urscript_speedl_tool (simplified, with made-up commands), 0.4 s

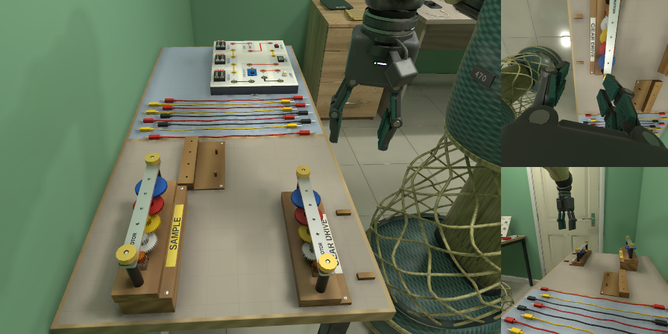R 173 291 432, -1 100 -1, -97 0 26, 60. Camera 499, 0 65 76, 100 -1 0

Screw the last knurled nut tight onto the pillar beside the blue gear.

halt
